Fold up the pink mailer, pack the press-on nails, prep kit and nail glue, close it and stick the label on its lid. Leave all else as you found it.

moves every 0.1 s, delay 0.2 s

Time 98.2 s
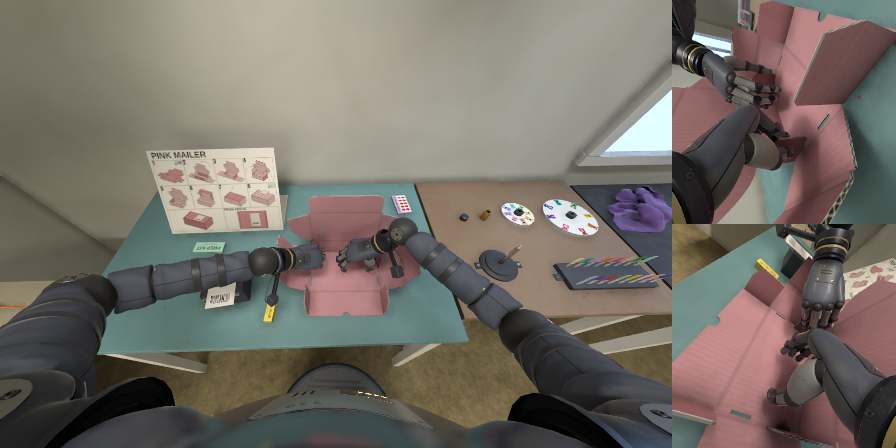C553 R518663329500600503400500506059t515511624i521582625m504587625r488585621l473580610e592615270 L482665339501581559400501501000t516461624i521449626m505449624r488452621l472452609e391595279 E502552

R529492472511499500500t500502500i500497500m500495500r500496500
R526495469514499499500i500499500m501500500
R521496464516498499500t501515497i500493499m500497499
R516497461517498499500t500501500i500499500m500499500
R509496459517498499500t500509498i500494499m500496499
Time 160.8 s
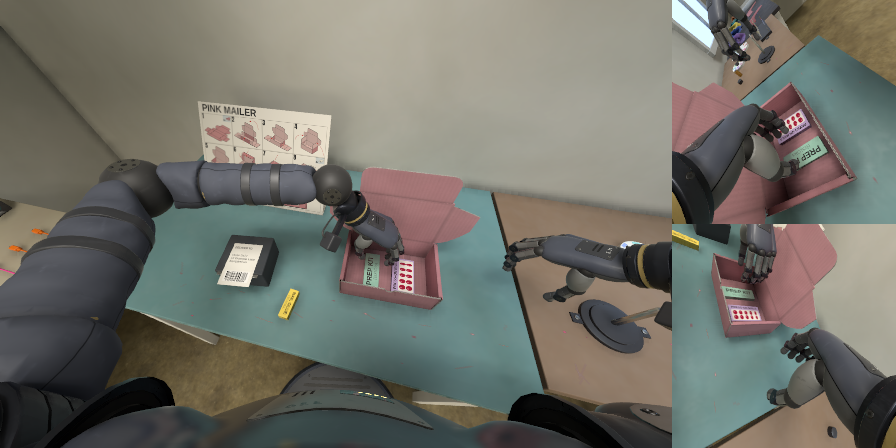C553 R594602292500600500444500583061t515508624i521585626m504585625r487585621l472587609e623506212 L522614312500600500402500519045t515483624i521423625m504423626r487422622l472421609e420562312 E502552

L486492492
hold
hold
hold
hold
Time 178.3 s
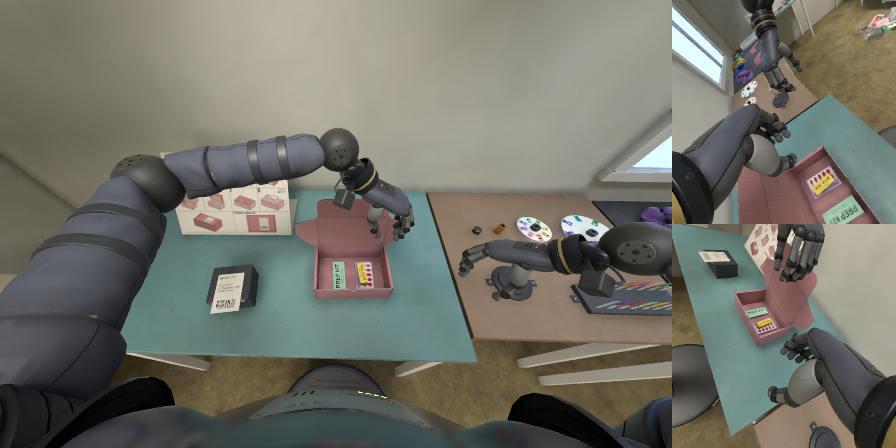C553 R576616297484596477437508577056t515512624i521583626m504583625r487583621l473585610e639549224 L529602323506599489401507510026t515474625i521432625m504432625r488432622l472430609e426561314 E502552

R501497542491503476500 L476488551495496497500e505495502
R515489544490503471500 L476506547495496498500
R519487543490504470500 L476527540496497498500
R514486545491506471500 L479543528497497498500
R503485547491509473500e456487562 L483552515497497499500
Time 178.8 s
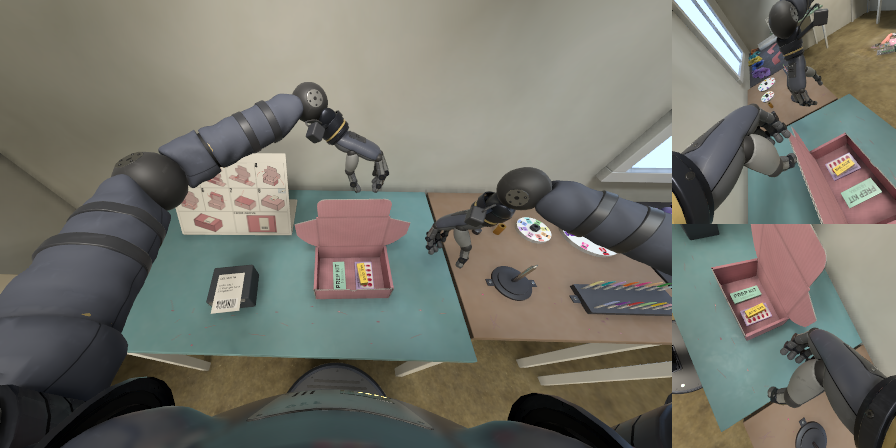C553 R569619319514590458449543575056t515511624i521583626m504583625r487583621l473584610e632560265 L518595351513597479401513501026t515474625i521432625m504432625r488432622l472430609e428561315 E502552

R483483544497513479500e453484555 L487557505498498499500
R465482538504515488500e455487544 L489559500499499499500
R452483527511514497500e466491529 L491559496499499499500
R446483517517511504500 L494557493e503527491
R444483509521509508500 L496555491499499500500
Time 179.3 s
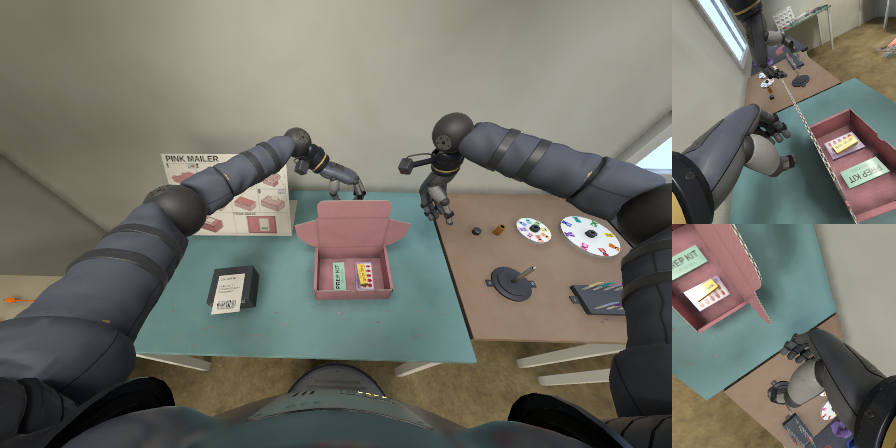C553 R563610343536575444490562578056t515511624i521583626m504583625r487583621l473584610e606554297 L509627359517595474401517497026t515474625i521432625m504432625r488432622l472430609e430580310 E502552

R443484503523508511500 L497552490
R443484500524506512500 L498545490
R442484498526504512500e487510507 L499536490
R442484497527503512500e483510509 L500525489
R444484496527503512500 L500516489
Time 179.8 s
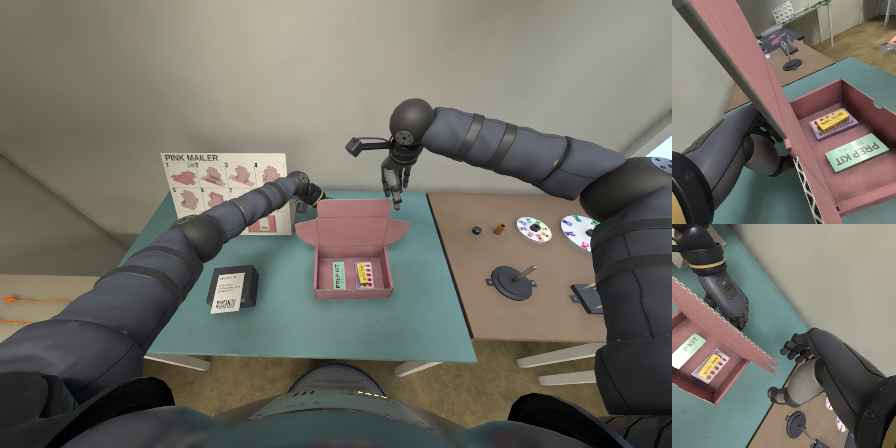C553 R534602348517595473496528596056t515511624i521583626m504583625r487583621l473584610e599553302 L506653355518595473402517495026t515474625i521432625m504432625r488432622l472430609e434590306 E502552

R462489496519502509500 L500508492
R486496498
R500500500
hold
hold
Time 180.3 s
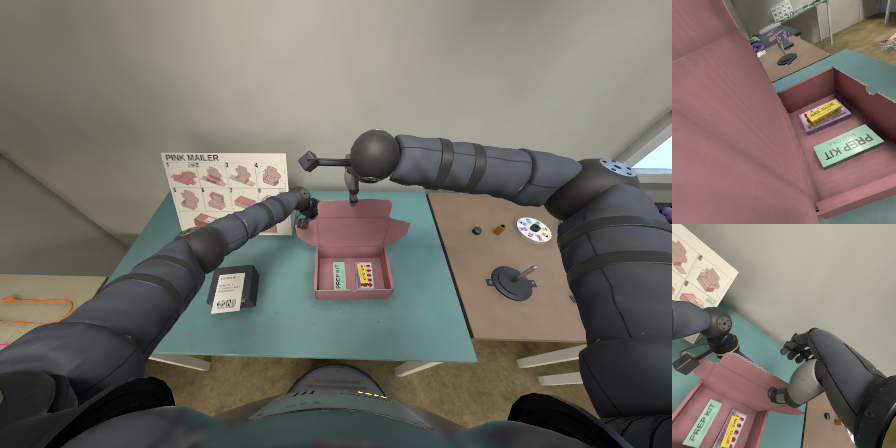C553 R511596348500600510498490599056t515511624i521583626m504583625r487583621l473584610e592557306 L507661350518595474402517495026t515474625i521432625m504432625r488432622l472430609e434594304 E502552

hold
R499520500 L499499500
R500540499
R501548499e500522497
R501546500502500499500
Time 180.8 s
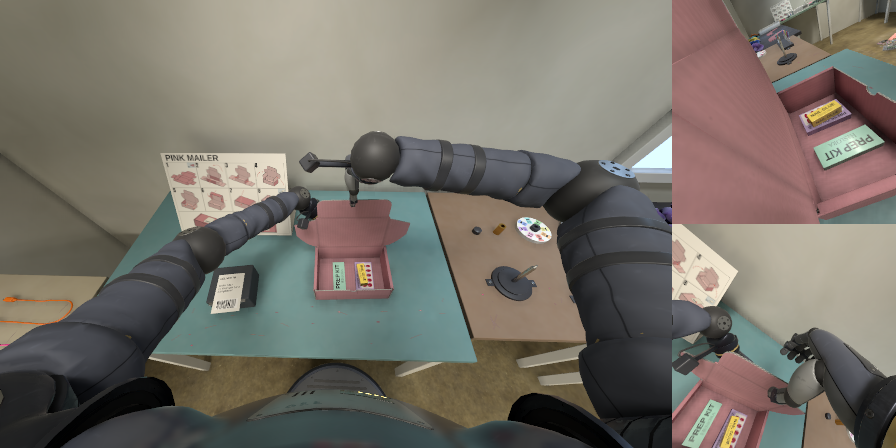C553 R511599348500600509498491600056t515511624i521583626m504583625r487583621l473584610e592559306 L507661350518595474402517495026t515474625i521432625m504432625r488432622l472430609e434594304 E502552

R500538502513500500500
R499528504526499500500
R499514503531499500500
R499503502530500501500e497519495
R500499499527500501500
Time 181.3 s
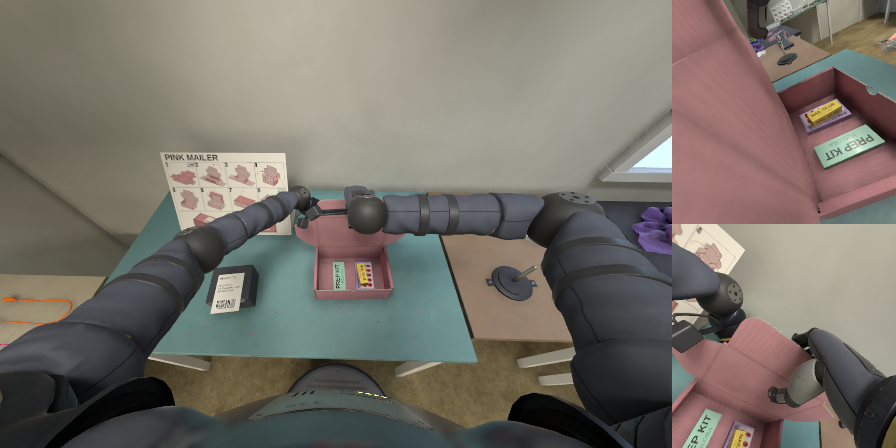C553 R511621350500596529498471596056t515511624i521583626m504583625r487583621l473584610e592572303 L507661350518595473402517495026t515474625i521432625m504432625r488432622l472430609e433594304 E502552

R500501495525500501500
R500504493523500501500e493517496
R501507493522500500500e490516497
R501511495522501500500t501503501l500500499e488520496
R501514496522501501500
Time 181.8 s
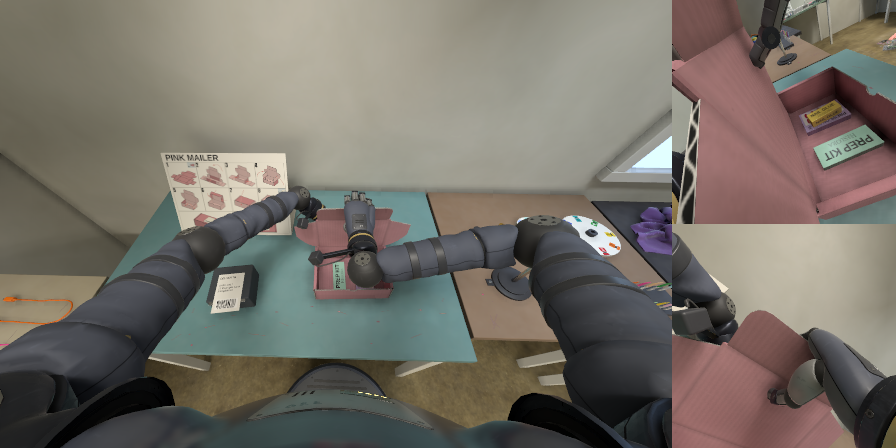C553 R510621350498571571498429571059t514509624i521583626m504583625r487583621l472585609e590582300 L506661351518595474402517495026t515474625i521432625m504432625r488432622l472430609e433594304 E502552

R500516497520500501500t501503501e488527490
R501516498518500501500t500501500l501499500e490529486
R501515499517501502500t500499500e491528485
R501512501515501501500e491524486
R501507502509500500500l500498501e495514491
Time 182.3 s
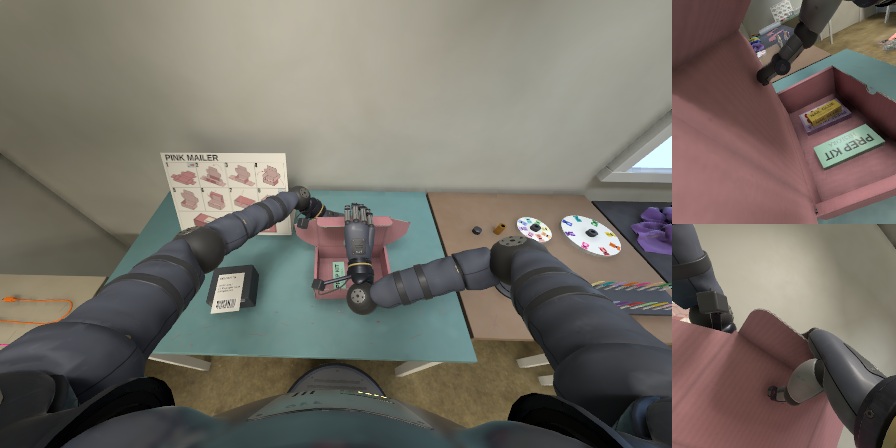C553 R510625347498540592498408540055t515513625i521583626m504583625r487583621l472585608e585594296 L506661351518595474402517495026t515474625i521433625m504432625r488432622l472430609e433594304 E502552

hold
R501501503501501501500t500499500l500499501
Rt500499499l500501500
hold
R501499504499501500500l500501500 L500500500t500504500i500496500m500496500r500496500l500497500
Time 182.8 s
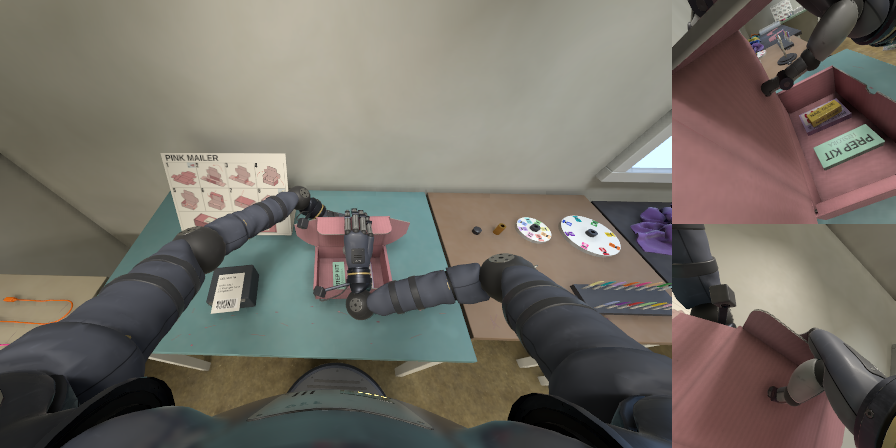C553 R510628347497527596499404527056t515512625i521583626m504583625r487583621l473583609e583600292 L506661351518595474402517495026t515474625i521433625m504432625r488432622l472430609e433594304 E502552

R501490504487501500500 L500498502t500512500i500486500m500488500r500489500l501490500
R502480503475501500500e521479507 L498493505t500514500i500481500m500486500r500486500l501487500
R505475500473500500500e523474507 L494479512503501499500
R509473495477500499500e523476504 L487465517507503498500i500496500l500495500
R518468481491500500500e526481497 L477458515512507498500i500502500e470479505
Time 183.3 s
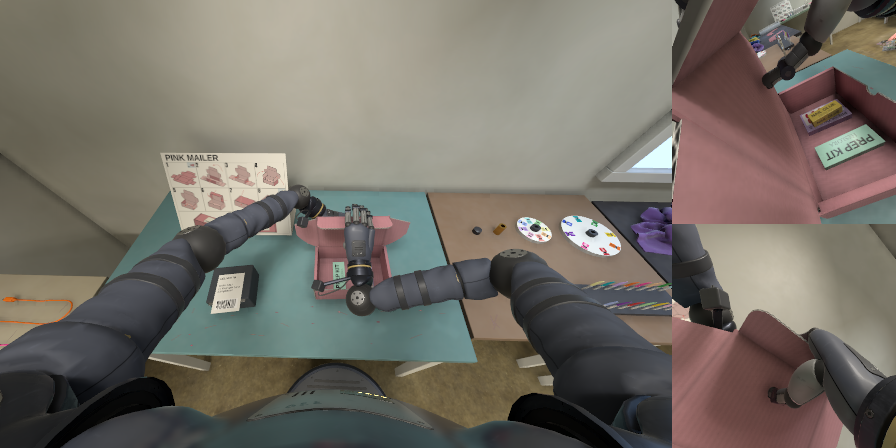C553 R511624347498546589499411546057t515511624i521583626m504583625r487583621l472585609e587596293 L506660351518595473402517495047t515483625i521420626m504422626r488422622l473421609e433594304 E502552

R527465469503498500500e532484489 L468456510516510497500e460479500
R535470473502492497500e549472480 L464454505518511496500i500502500e456480494
R538478483496484493500e562455469 L464454500518511496500
R536489495490479490500e564445459 L463456497519512497500
R531498504486477488500e553444455 L462460493521513497500
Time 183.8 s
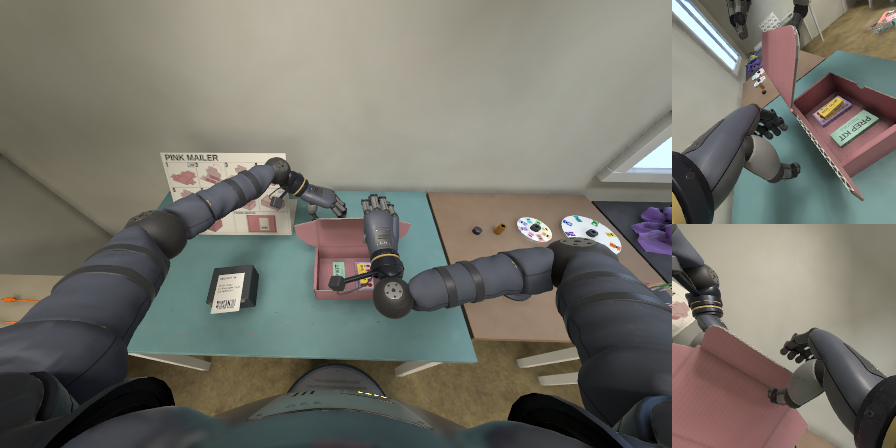C553 R522608336495561579493421561057t515511624i521583626m504583625r487583621l473585609e606583289 L493637359520598495403521514056t515488625i521417625m504418625r488417622l473416609e416583304 E502552

R527502508484476487500e539449456 L461467488522514496500
R525502508485477485500e527455463 L463477483523515495500
R523501507487479485500 L470493479522514495500
R521500507488480485500 L478507478520513496500
R518500506491483487500e499465497 L487515482516510497500
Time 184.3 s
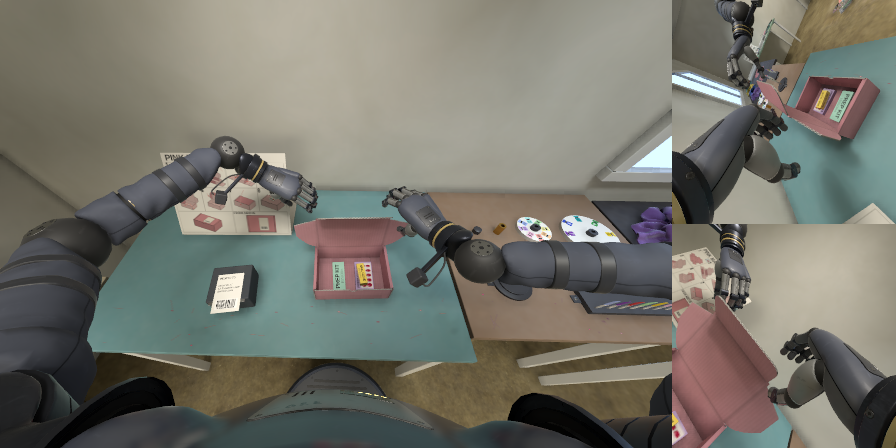C553 R538607337483581556450444565057t515511624i521583626m504583625r487583621l473585609e631555268 L472617355530591529412515545056t515488625i521418626m504418625r488417622l473416609e392576292 E502552

R512500505494487490500e497471502 L496517488510507498500
R509501504495489491500e491469508 L502518491507505499500
R510501503496490491500e487465510 L503519491506504499500
R510501503497491491500e487468509 L503518491505503499500
R508500502498492491500e490479507 L504512495504502499500
